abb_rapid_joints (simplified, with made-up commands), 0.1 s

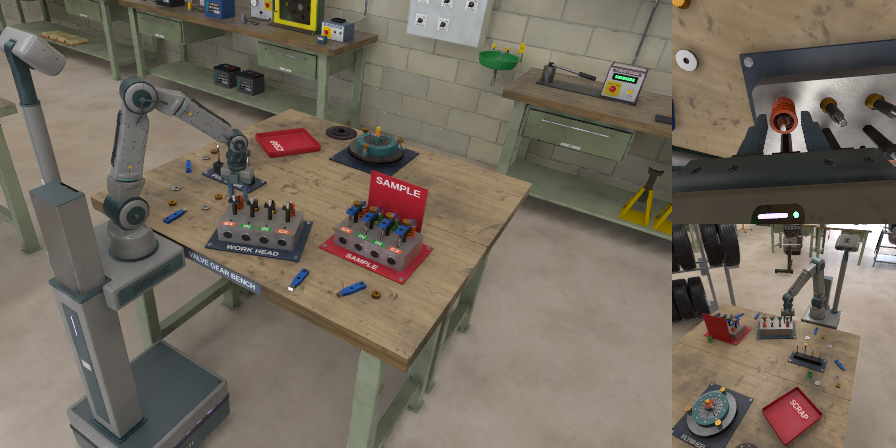R joints 8 10 -20 121 4 51 -54, 409 -174 1090, -1 0 -100, 40 -92 0, 42. Torso joints 589. Base. Camera -781 -1297 2050, 72 42 -55, 54 -84 6
MoveAbsJ [8.5,9.6,-19.6,120.8,3.8,50.5,-53.9], v10, fine, tool0;
g_MoveTo 41.5;
Set_torso [588.8];
Set_base [0.0,0.0,0.0];

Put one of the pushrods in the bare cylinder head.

MoveAbsJ [8.1,7.6,-19.6,118.9,2.8,54.3,-52.9], v150, fine, tool0;
